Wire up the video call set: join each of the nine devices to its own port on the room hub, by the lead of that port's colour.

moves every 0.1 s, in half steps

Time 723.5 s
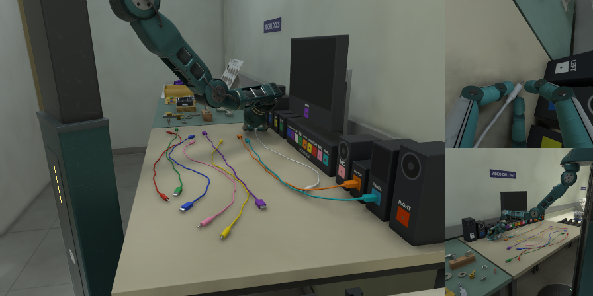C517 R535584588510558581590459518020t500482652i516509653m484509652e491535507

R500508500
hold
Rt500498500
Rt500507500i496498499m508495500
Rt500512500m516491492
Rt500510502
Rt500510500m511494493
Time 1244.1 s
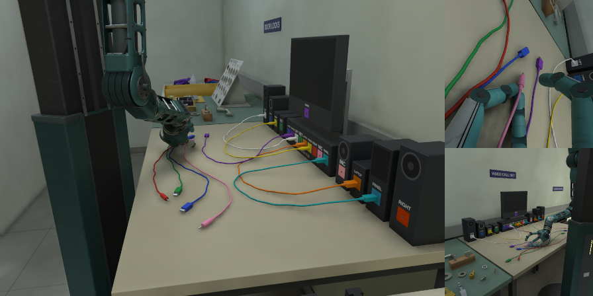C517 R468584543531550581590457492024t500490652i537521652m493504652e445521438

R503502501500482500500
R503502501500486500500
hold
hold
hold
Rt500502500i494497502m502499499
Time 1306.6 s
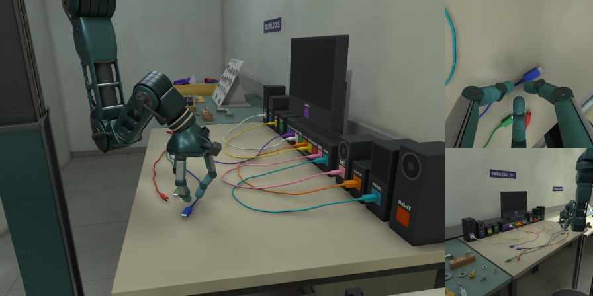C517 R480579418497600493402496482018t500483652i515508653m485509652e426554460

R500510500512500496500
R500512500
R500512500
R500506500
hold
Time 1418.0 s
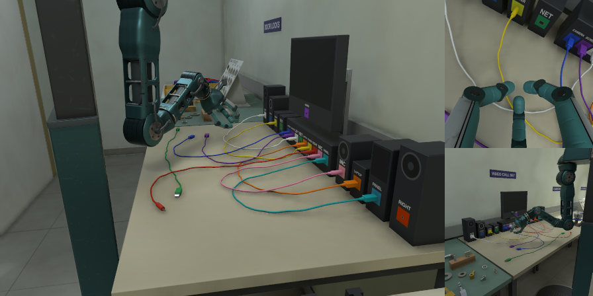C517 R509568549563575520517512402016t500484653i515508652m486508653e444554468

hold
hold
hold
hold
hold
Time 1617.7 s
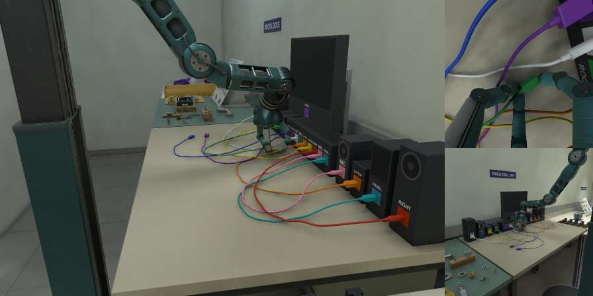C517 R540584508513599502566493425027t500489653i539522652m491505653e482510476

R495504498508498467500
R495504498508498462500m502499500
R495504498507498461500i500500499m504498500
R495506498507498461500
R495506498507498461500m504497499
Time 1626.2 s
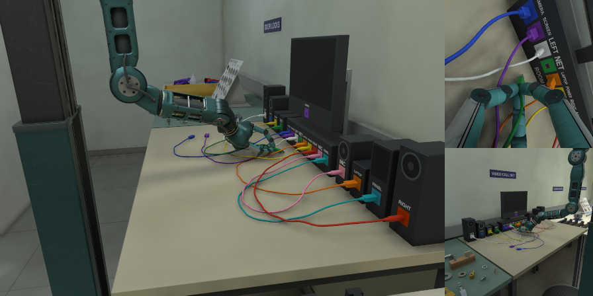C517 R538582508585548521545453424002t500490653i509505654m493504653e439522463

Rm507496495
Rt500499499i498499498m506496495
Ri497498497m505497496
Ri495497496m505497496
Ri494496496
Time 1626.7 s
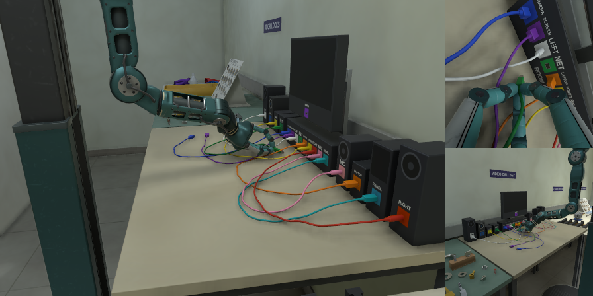C517 R538582508585548521545453424003t500489652i509505653m493504652e439522463

Rt500501500i492495496m504498498
Rt500501501i491495496m504498499
hold
hold
hold
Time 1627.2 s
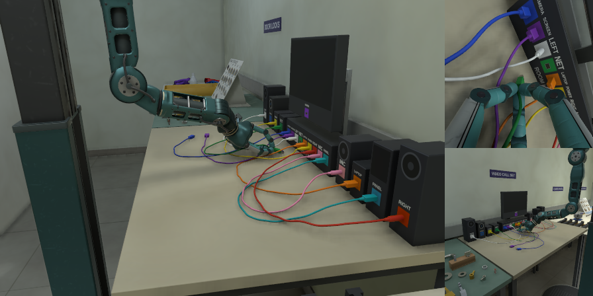C517 R538582508585548521545453424002t500489653i508504653m493504652e439522463

hold
R502496499
R504488498
R504484496
R503482496
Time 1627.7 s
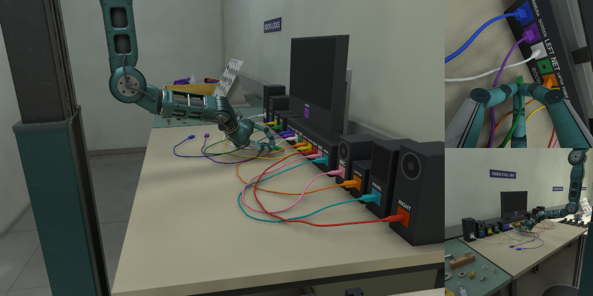C517 R539580507585548521545453424002t500489653i507504653m493504652e438522463

R504482498
R504484498
hold
R502498499
hold
hold
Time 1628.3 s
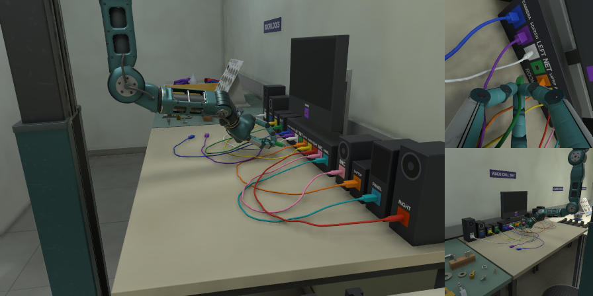C517 R539576507585549520545453424002t500489653i507504653m493504652e438522463

R500502500
hold
R505502502495500491500
R512504501490498480500
R514504502488498477500
R514504502488500477500
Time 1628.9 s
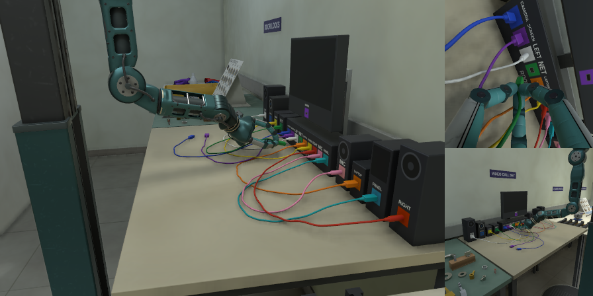C517 R542576507591538518539443428002t500489653i507504653m493504652e438522463

R514502502488500477500
R514502502487500475500
R516502501487500475500
R517504503489500479500
R517506503494500488500
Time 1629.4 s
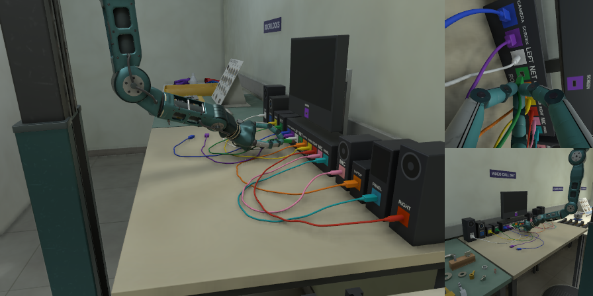C517 R546576508597521515525429434002t500489654i507504652m493504652e441522463

R514506502497500495500
hold
hold
hold
R503502501
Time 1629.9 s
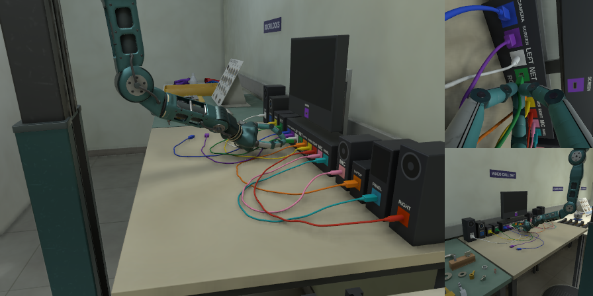C517 R547576508597520515525429435002t500489654i507504652m493504652e442522464

R506502504
R510502502
R509504500
R508506498
R507506496
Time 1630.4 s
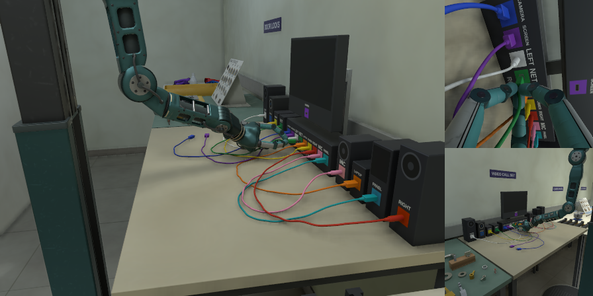C517 R550577508597520515525429435002t500489654i507504652m493504652e444522465

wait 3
R501502502
hold
hold
R500502500
hold
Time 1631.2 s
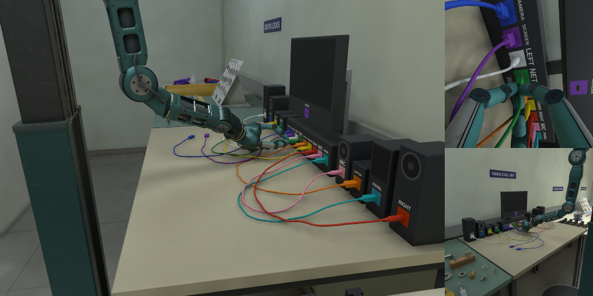C517 R550577508597520515525429435002t500489654i507504652m493504652e445522465

hold
R500502500
hold
R502502499
R503502501
R504502500
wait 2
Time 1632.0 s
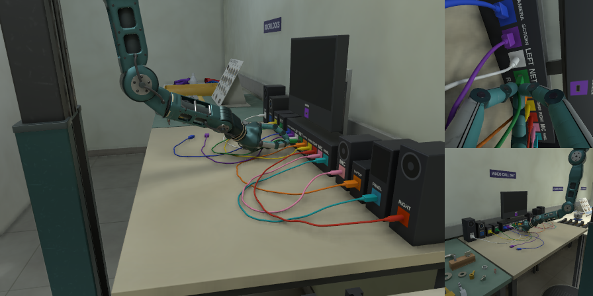C517 R551577508597520515525429434002t500488654i507504652m493504652e445522465

hold
hold
R500504500
R502504499
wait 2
Rt500502499i501500500m499500500
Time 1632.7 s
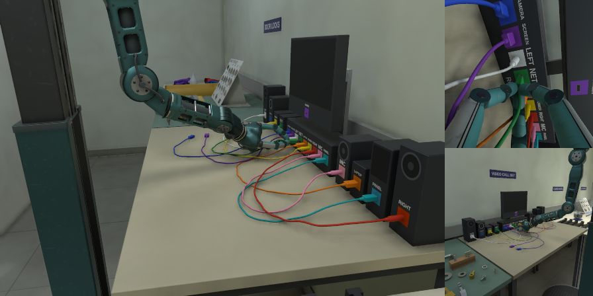C517 R551577508597520515525429434002t500488654i507504652m493504652e446522465

Rt500503497
Rt500504497
Rt500505496
R501504497t500505497i498499500m502499499
Rt500505498i497498499m503498499
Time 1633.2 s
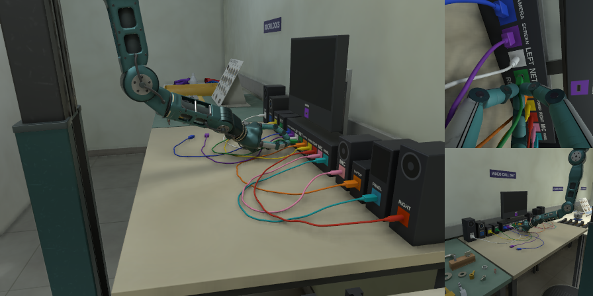C517 R551577507597520515525429435003t500491651i508505653m491505653e446522465

hold
hold
hold
R497502504502502495500
R496504504502504490500
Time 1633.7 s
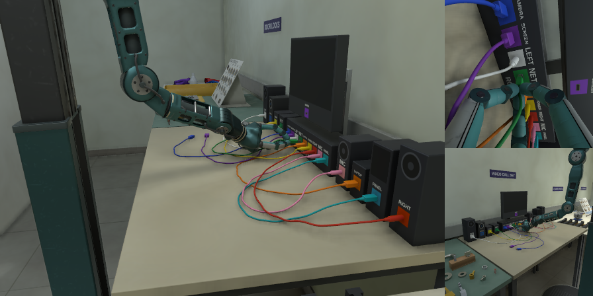C517 R551577508597518515523429434002t500491652i508505653m491505653e446522465

hold
hold
hold
R502504499
R505504497
R506504499
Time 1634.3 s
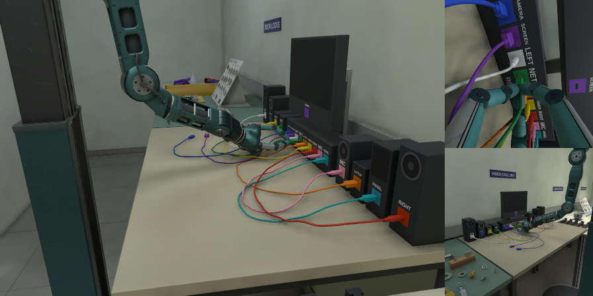C517 R551577508598515514520428434002t500491652i508505653m491505653e446522466

hold
R503502501
hold
hold
hold
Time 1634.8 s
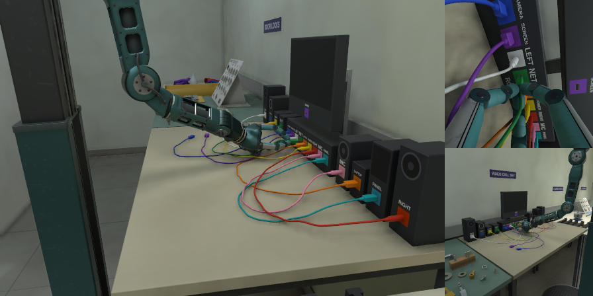C517 R551577508598515514520428434002t500491651i508505653m492505653e447522466

hold
R504504500
hold
R505502502
R505502502
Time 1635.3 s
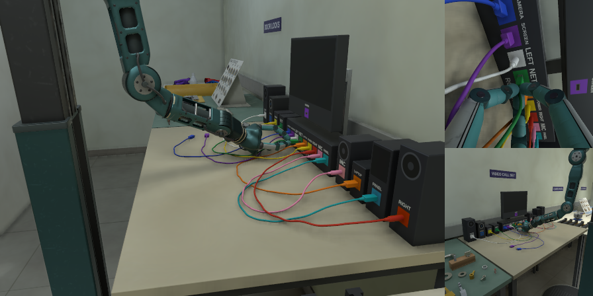C517 R551577508598515514521428434002t500491651i508505653m492505653e447522466

R507502501
hold
hold
Rt500498502i498499499m502499499
Rt500497503i497498498m503498498
Rt500496503i496498497m505497497
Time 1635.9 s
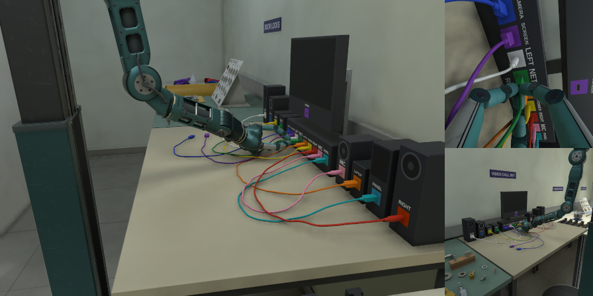C517 R552577508598515514521428434003t500489653i508505653m492505653e447522466

Ri496497497m505497496
Rt500501499m505497497
R503502501t500505496
R504502500t500509493i498499500m503498499
R505502502t500512492i499500501m502499501
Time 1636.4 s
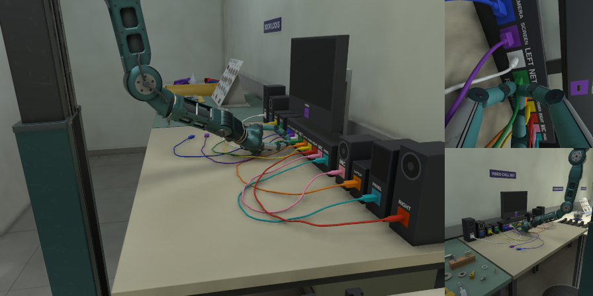C517 R552577508598515514520428434002t500486653i506504651m494503651e448522466

hold
hold
Rt500503501i500500499m499501500
R503504501t500504502
Rt500506502i499499498m500500498
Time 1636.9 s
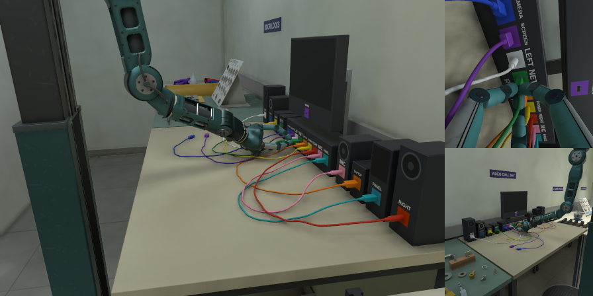C517 R553577508598515514520428434003t500489653i508505653m491505653e448522467

R503504501t500505501i498499498m502499497
Rt500503499i496498498m504498496
R505504502t500500497i495497498m506496497
R507504501
R507504501t500497498i498499500m503498501
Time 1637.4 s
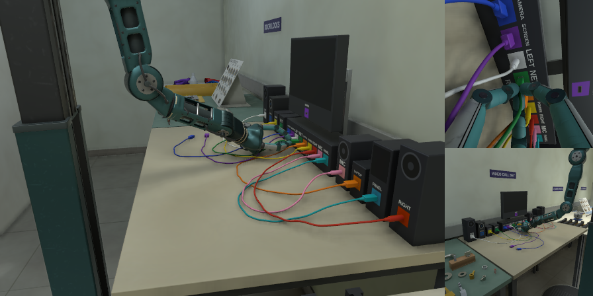C517 R553578508598515514521428434003t500491653i509505653m491505652e448522467

Rt500497498i496498499m505497500
R508504503t500496499i494497499m507496500
Rt500498500i494496498
Rt500501501i493496497m506496497
Rt500503501i492496496m505497496
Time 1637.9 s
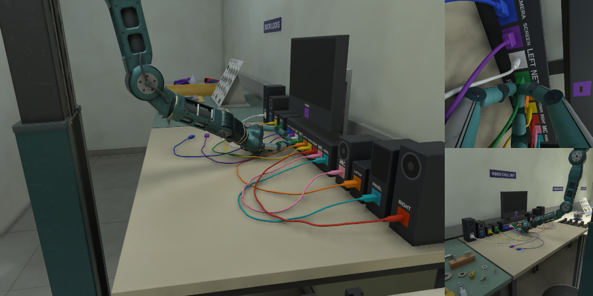C517 R553578508598515514521428434003t500487652i508504654m494504654e449522467

hold
hold
Rt500506499i500500498m499501498
R507500501t500508498i501501498m497502499
Rt500510497i502501499m497501499
R506500499t500510495i501500499m499500499
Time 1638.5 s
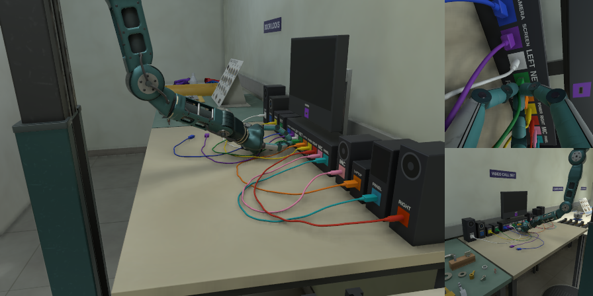C517 R553578509598515514521428434004t500491653i509505652m490505652e449522467

R506500499i498499499m502499499
R508500498t500504496i496498500m505497500
hold
R509500500t500496501i497498501m504498500
Rt500494503i495497500m505497499
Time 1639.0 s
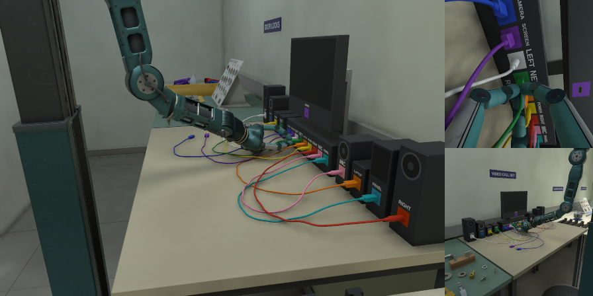C517 R553578508598515514521428434003t500491651i509505653m491505654e449522467

Rt500493504i494496499m507496498
Rt500497502i494496498m508495496
Rt500501500i494497497m507496496
Rt500506497i497499498m503499498
Rt500517491i484491489m515491490
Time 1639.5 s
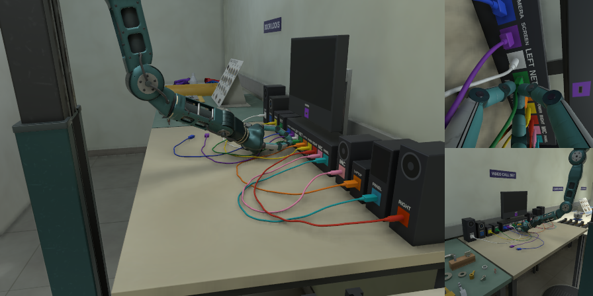C517 R553577508598515514521428434002t500486654i506503653m494504652e449522467

R504502503t500527484i472484477m527484478
R501502502t500533477i464479466m535480467
R497506504500500500500t500533478
R496506504
R494508505
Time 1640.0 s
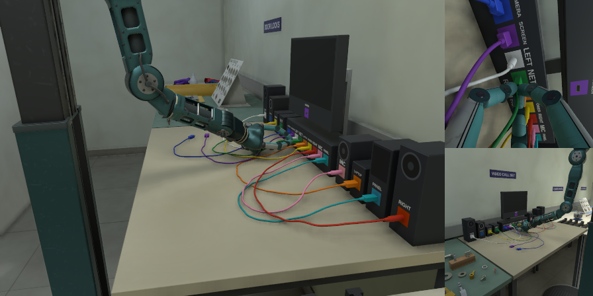C517 R553577508598514512519428433000t500488653i506503653m494504653e449522467

R494508505
hold
hold
R496506504509498504500t500530481i467481469m533481470
R496506504519500506500t500527484i470483474m530483475
R496506504523502506500t500525485i472484477m527484478
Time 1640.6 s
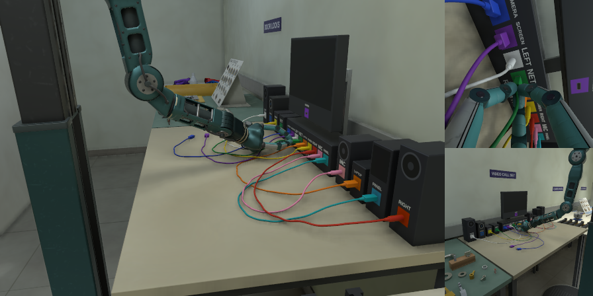C517 R553577508598515512519433428000t500488654i505503653m494504653e449522467

R496506504523502506500t500523486i475485479m525485480
R497508504523502506500t500522487i476486481m524486481
R497508504521500507500t500522488i478487482m523487482
R496506506513500504500t500521489i479488484m523487483
hold
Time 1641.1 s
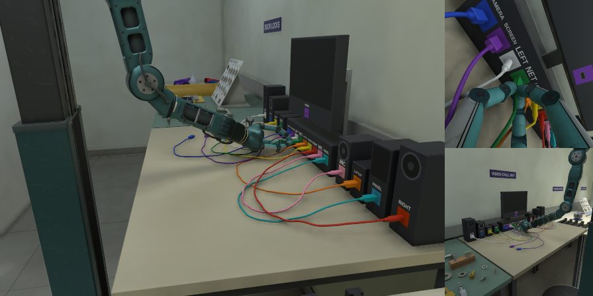C517 R553577508598516512519447418000t500487654i504502652m493504653e449522467

R498508505504498503500t500520489i480489485m522487484
hold
R497506504
Ri481489485
Rm522487484
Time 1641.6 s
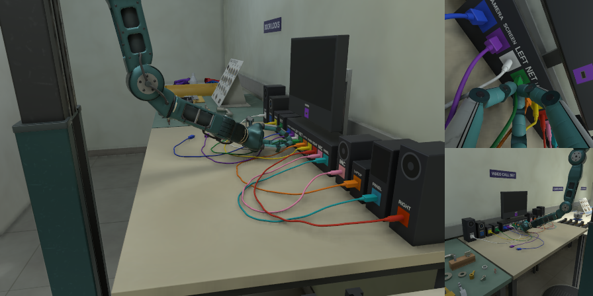C517 R553577508598516512519448417001t500487654i504502653m493504654e449522467

Rt500519490i481489486m521488485
Rt500515492i487492490m516491489
R496506504t500506496i498499496m505497495
Rt500500499i506504500m497502499
Ri508504500m495503499
R496506502t500500499i508504501
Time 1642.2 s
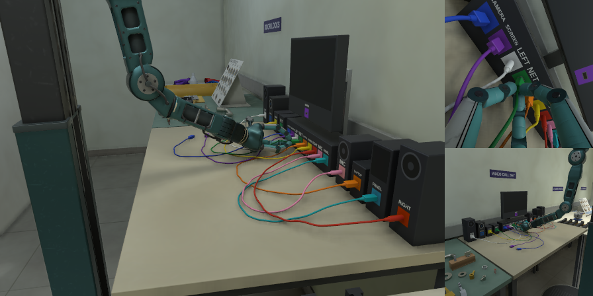C517 R553577509598517513520448417007t500487653i510506652m490506652e449522467

Ri504502501m496502500
Ri501501501
hold
hold
R498504501m499501501
hold
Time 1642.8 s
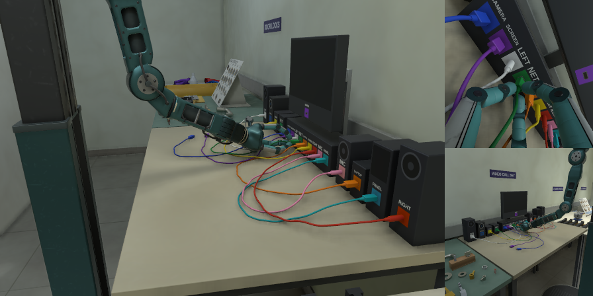C517 R553577509598517513520448417011t500487652i512507653m488507652e449522467

hold
hold
R499504498t500503500i497498500m504498500
R497504499t500507497i490494495m509495495
Rt500501500i498499500m502499500
Rt500505498i493496497m507496497
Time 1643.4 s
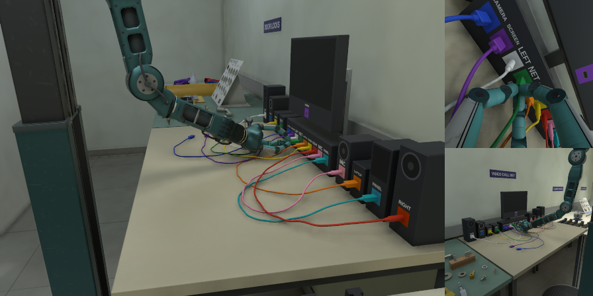C517 R552578509598517513520448417003t500489652i508505652m491505652e449522467

R497502499t500504498i495497497m505497497
Rt500505497i494496496m507496496
R500504500t500504498i495497497m505497497
R502504499
R503502501
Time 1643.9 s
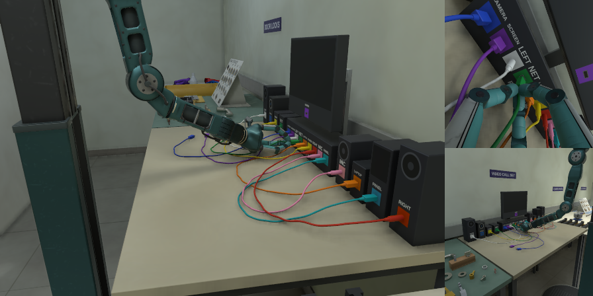C517 R552578509598517513520448417001t500490651i507504651m492505651e449522467

R505502502
R507502501
R509502500m506497497
Rt500505498i494496497m507496497
R512500501t500506497i493496496m508495496
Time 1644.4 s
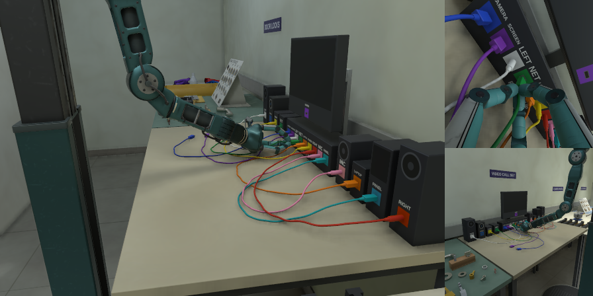C517 R552578509598517513521448417001t500490651i507504651m492505651e449521467

Rt500507497i492495495m509495495
Rt500508496i491495494m510494494
Rt500509496i490494494m511494494
Rt500509495i489493493m512493493
Rt500510495i488493492m513492492
Rt500511494i487492491m514492491
R512498501t500512494i486492491m515491491
Ri485491490m516491490
R513498500t500513493i484491489m517490489
R514498502
R514498502m516491489
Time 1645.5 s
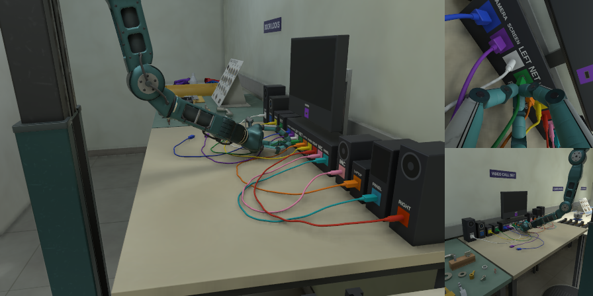C517 R553578509598518513521448417001t500491651i506504651m492505651e450521467

R516498501
R516498501m517490489
R516498501
R517498503t500514493i483490489
hold
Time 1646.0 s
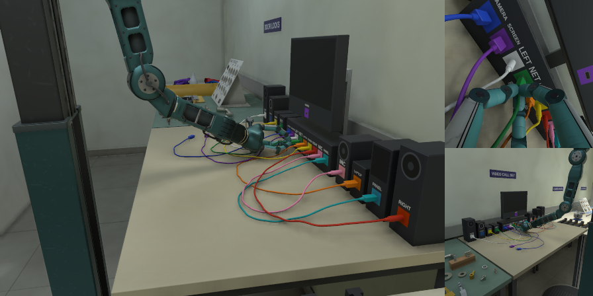C517 R553578509598518513521448417001t500491651i506504651m492505651e450521467

R519498502
Rt500513493i484491489
Rm516491489
Ri485491490m516491490
Rt500512494
hold
R518496500
hold
R521496501
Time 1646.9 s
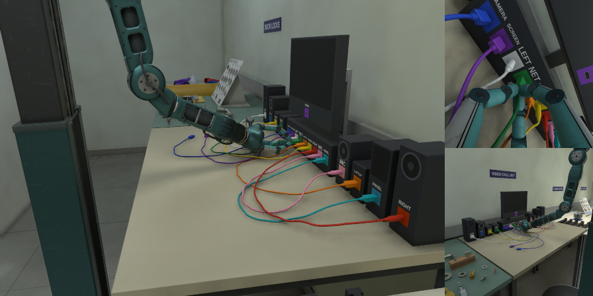C517 R553578509597518513521448417001t500491651i506504651m492505651e450521467

hold
hold
hold
R516498501
Ri486492490m515491490
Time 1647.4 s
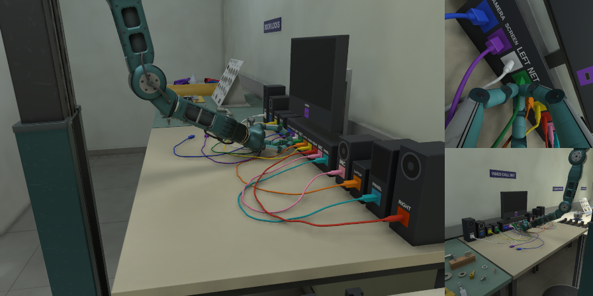C517 R554577508598518513521448417001t500491651i506504651m492505651e451521467

R517498503
hold
R517498503i485492490
Rt500513493m516491489
Ri484491489
hold
Rm517490489
Rt500514493
Ri483490488
R513498503
R505498502i484491489
R500498500t500513493
R497500499
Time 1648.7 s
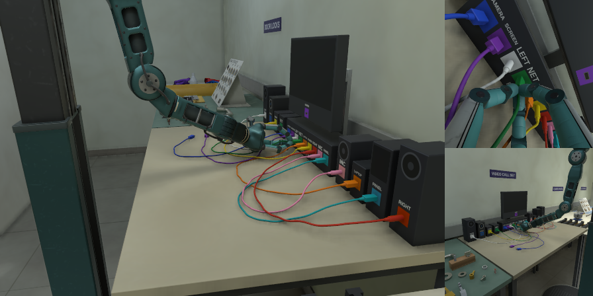C517 R554577508598518513520449417001t500491651i506504651m492505651e450521467

R496500500t500509496i489493493m512493493
Rt500505498i494496497m507496497
Rt500504498i496498497m505497497
Ri495497497
hold
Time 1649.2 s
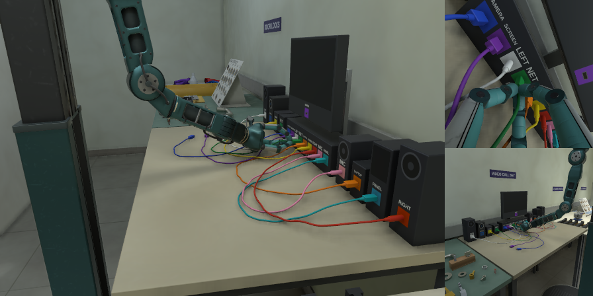C517 R553577508598517513520448417001t500490652i507504651m492505651e449522467

Rt500501499i499500499m501499498
Rt500493500i507504500m494503500
Rt500488500i512507501m490506501
Rt500489501m489506502
Rm490506502
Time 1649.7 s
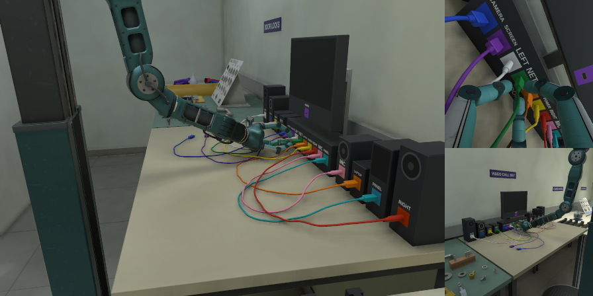C517 R553577509598517513520448417024t500479652i517510652m483510652e449522467

Ri503502501m493504501
Rm495503500
hold
hold
Rm498501501
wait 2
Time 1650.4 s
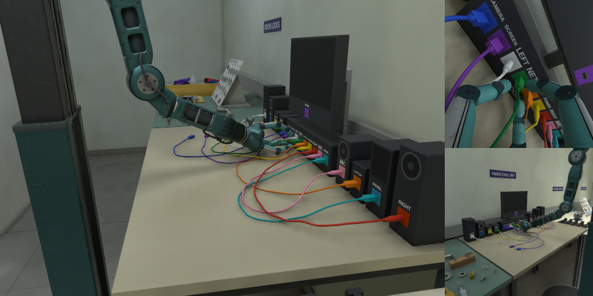C517 R553577509598517513520448417029t500478653i519511653m479512653e449522467

R496490497t500505500i496498500m503498500
R490476498m504498500
R480462496m505497500
R471454501500498500500m504497500
R457470517496488506500t500505498i493496497m506497497
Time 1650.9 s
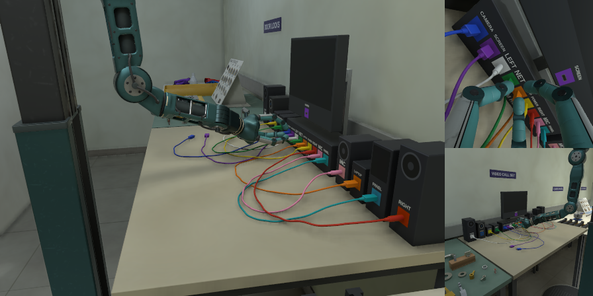C517 R548569508597518514522448417019t500483652i515509652m484509653e442522464

R446490536492480515500t500501500i499500500m502499500
R441504543487476522500
R440508541483476524500t500498501
R439508540482478527500
R438506542482480527500
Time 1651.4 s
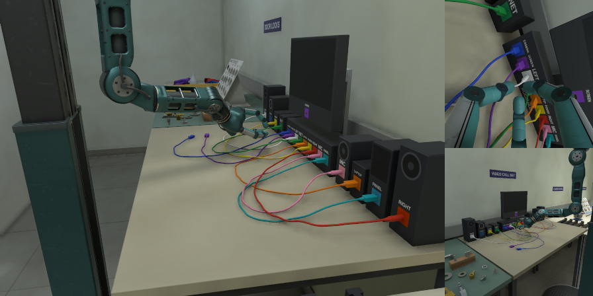C517 R534570518588538528546445430017t500483653i514508652m485509653e434522460

R441502543482480527500
R440504546480480528500
R441502548480480528500
R442504549480482528500
R441504548480482528500
